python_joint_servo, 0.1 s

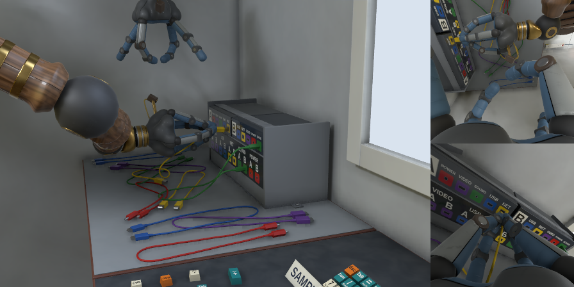R joints 8 60 -108 87 -33 -86 -150, 798 158 954, 100 5 2, 6 -98 -21, 0, tips 0 -7 180, 6 2 182, 0 12 180, -13 -3 180. L joints -54 93 80 103 -96 -99 -9, 674 207 1139, 0 0 -100, -76 -65 0, 23, tips 0 21 163, 146 0 157, 0 -21 162, -146 0 158. Torso joints 345. Base. Camera 460 -1057 1209, 27 93 -23, 96 -29 -3
right.servo_j([0.142, 1.052, -1.881, 1.513, -0.578, -1.494, -2.620])
right.gripper.move(0.000)
right.move_thumb(0.000, -0.007, 0.180)
right.move_index(0.006, 0.002, 0.182)
right.move_middle(0.000, 0.012, 0.180)
right.move_ring(-0.013, -0.003, 0.180)
left.servo_j([-0.939, 1.626, 1.394, 1.797, -1.672, -1.721, -0.166])
left.gripper.move(0.023)
left.move_thumb(0.000, 0.021, 0.163)
left.move_index(0.146, 0.000, 0.157)
left.move_middle(0.000, -0.021, 0.162)
left.move_ring(-0.146, 0.000, 0.158)
torso.move(0.345)
base.move(0.000, 0.000, 0.000)

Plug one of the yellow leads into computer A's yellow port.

right.servo_j([0.142, 1.050, -1.872, 1.492, -0.587, -1.477, -2.589])
right.move_thumb(0.000, 0.007, 0.171)
right.move_index(-0.017, 0.000, 0.169)
right.move_middle(0.000, -0.008, 0.168)
right.move_ring(0.007, 0.000, 0.169)
left.servo_j([-0.938, 1.626, 1.395, 1.794, -1.672, -1.721, -0.164])
left.move_middle(0.000, -0.021, 0.163)
